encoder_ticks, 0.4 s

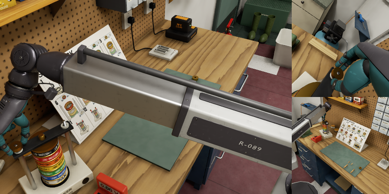R joints -20 100 246 33 -83 -64, 715 362 240, 0 0 -100, 8 100 0, 27, tips 15 26 122, 23 69 123, 7 67 123, -9 31 78, -18 32 70. Torso joints 700. Base. Camera 166 541 794, 46 -62 -64, -80 -60 0
1818,3181,246,2429,1100,1319,27,15,26,122,23,69,123,7,67,123,-9,31,78,-18,32,70,700,0,0,2048

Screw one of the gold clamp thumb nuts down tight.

1789,3188,204,2288,1248,1642,9,16,38,119,23,64,122,6,63,121,-9,30,74,-16,31,66,700,0,0,2048
